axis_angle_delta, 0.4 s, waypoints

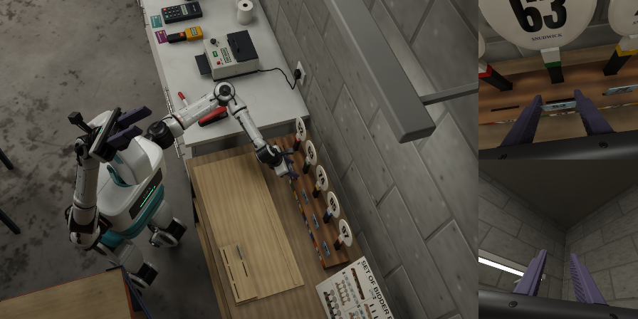R 314 -107 1121, 63 13 77, 21 -98 0, 42. L 548 506 98, 41 42 -81, 72 -69 0, 59. Base. Camera 765 -546 2058, -20 44 -88, 87 48 4

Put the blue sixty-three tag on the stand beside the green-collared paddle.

right position: 0.0 0.0 0.0
left position: 0.7 0.6 0.0; gripper: 4.9
base: 0.0 0.0 0.0
